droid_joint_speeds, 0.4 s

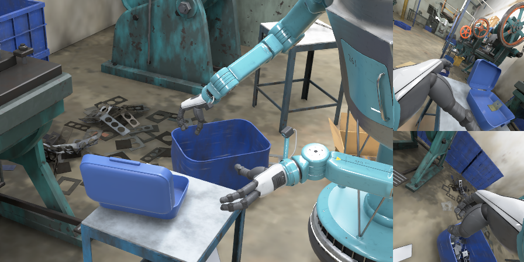R joints 20 47 -24 100 0 -69 91, 504 -437 396, 1 -1 -100, 60 -80 1, 36, tips 15 21 124, 21 72 126, 4 72 125. L joints 22 16 -43 105 -68 -51 158, 598 98 546, 81 -51 -29, -55 -84 -6, 96, tips 15 36 106, 21 -130 107, 4 -130 108. Torso joints 13. Camera 1017 1052 1257, -30 -82 -48, -95 32 4

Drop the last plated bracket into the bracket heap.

[0.35, -0.30, -0.03, 0.17, -0.06, -0.25, -0.06, 0.63, 0.000, 0.000, 0.000, 0.000, 0.000, 0.000, 0.000, 0.000, 0.000, 0.00, 0.00, 0.00, 0.00, 0.00, 0.00, 0.00, 0.00, 0.000, 0.000, 0.000, 0.000, 0.000, 0.000, 0.000, 0.000, 0.000, 0.000]
